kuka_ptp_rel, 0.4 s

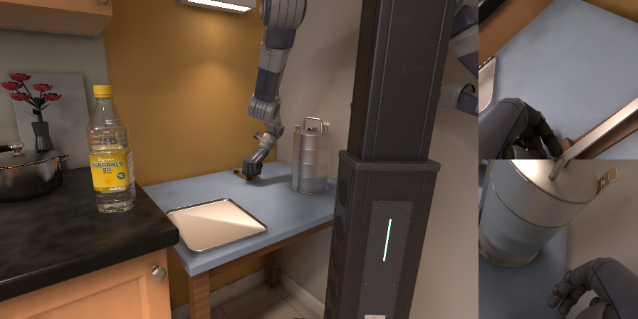R joints -24 -31 -6 125 -10 -68 15, 258 -105 171, -16 -5 -99, 95 26 -17, 25, tips 15 26 124, 23 67 125, 6 67 125, -10 40 66, -21 39 59. L joints 9 33 -34 34 -5 -92 142, 444 282 14, 0 0 -100, 58 -81 1, 2, tips 18 -31 106, 19 -54 108, 6 -44 74, -10 -40 66, -22 -39 59. Torso joints 760. Base. Camera -692 288 403, 96 4 -26, 4 -100 0

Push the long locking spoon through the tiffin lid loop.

R: GRIP(25.3)
L: PTP_REL {A1 1.45, A2 -1.10, A3 -0.17, A4 4.43, A5 -0.90, A6 -3.01, A7 -0.93}
L: GRIP(0.0)
L: SET_thumb({thumb_x 0.1, thumb_y 0.2, thumb_z 0.3})
L: SET_index({index_x 1.1, index_y 0.5, index_z -0.8})
L: SET_middle({middle_x 0.1, middle_y -0.1, middle_z -4.4})
L: SET_ring({ring_x 0.0, ring_y 0.0, ring_z -4.4})
L: SET_little({little_x -0.3, little_y 0.0, little_z -3.4})
